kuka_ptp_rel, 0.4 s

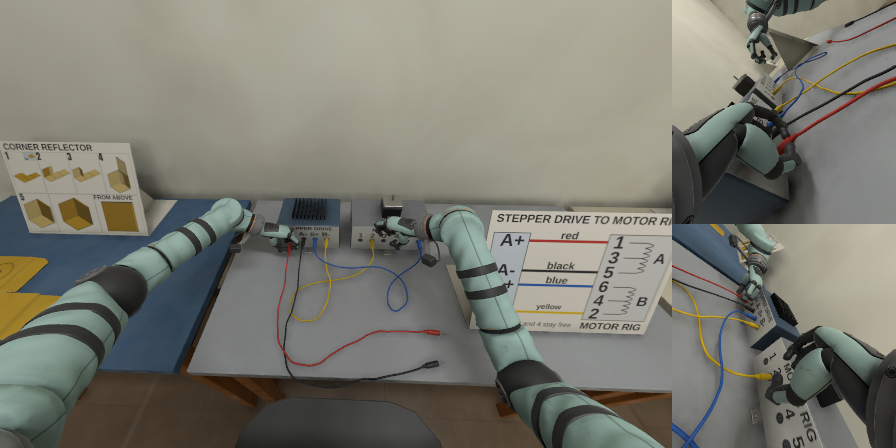R joints 28 17 -7 100 75 -86 -4, 523 -113 117, 19 23 -96, 59 75 29, 14, tips 14 21 91, 14 58 92, 5 37 62. L joints 52 40 -50 56 140 -72 -62, 546 159 38, 0 -30 -95, -15 94 -30, 2, tips 18 -28 90, 19 -47 91, 6 -38 53. Torso joints 317. Base. Camera 106 4 599, 70 3 -71, 4 -100 0

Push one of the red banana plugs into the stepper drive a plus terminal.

R: PTP_REL {A1 0.14, A2 -0.04, A3 0.01, A4 -0.34, A5 0.00, A6 0.08, A7 -0.16}
L: PTP_REL {A1 0.62, A2 -0.83, A3 0.11, A4 -1.87, A5 0.35, A6 -0.81, A7 -0.40}
L: GRIP(0.1)
